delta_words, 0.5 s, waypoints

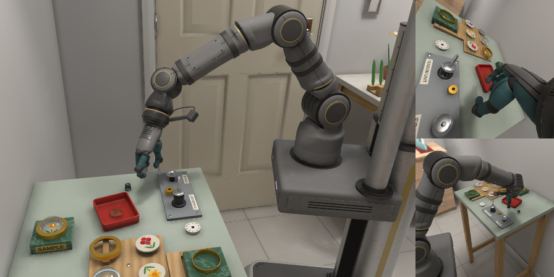R -117 485 767, 2 100 -2, -44 -1 -90, 24, tips 13 14 91, 13 64 92, 5 36 62. Base. Camera 1368, 2 45 89, 100 -4 0

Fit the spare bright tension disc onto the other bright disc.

R right 48 down 36 away 58 cw 9 open 1t500500500i500500500m500500500 B500500500
